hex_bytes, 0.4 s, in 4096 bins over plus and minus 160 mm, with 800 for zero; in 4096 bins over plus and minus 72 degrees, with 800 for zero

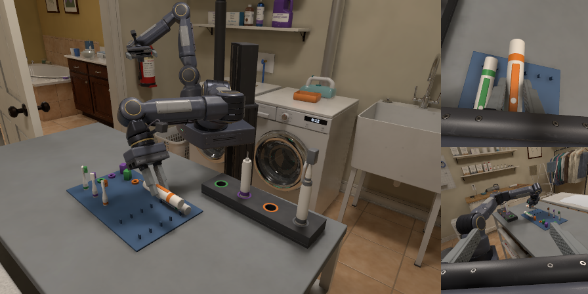R -363 169 1457, 41 7 -91, -91 8 -41, 110. L -150 419 675, 39 80 -45, -60 -15 -79, 26. Base. Camera 502, 1 40 92, 100 -3 0

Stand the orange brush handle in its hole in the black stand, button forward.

800800800800800800000C4163C75B70A6BA53CFF5800800800
